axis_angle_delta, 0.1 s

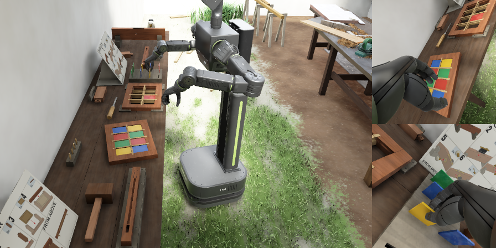R 356 -475 76, 0 0 -100, 97 -26 0, 1, tips 13 32 105, 18 46 105, 3 46 105, -11 45 102, -23 43 92. L 397 357 268, 0 0 -100, -70 72 0, 39, tips 13 -14 105, 17 -65 106, 3 -65 105, -11 -66 102, -23 -68 92. Base. Camera 747 1710 1076, -25 -79 -55, -96 28 2

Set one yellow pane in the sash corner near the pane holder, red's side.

right position: 0.0 0.0 0.0; gripper: 0.0; thumb: 0.1 1.1 -0.4; index: -0.1 -0.5 -0.2; middle: 0.0 -0.3 -0.1; ring: 0.0 -0.1 -0.1; little: 0.0 0.0 0.0
left gripper: 3.9; thumb: 0.0 0.0 0.0; middle: 0.0 0.0 0.0; ring: 0.0 0.0 0.0; little: 0.0 0.0 0.0
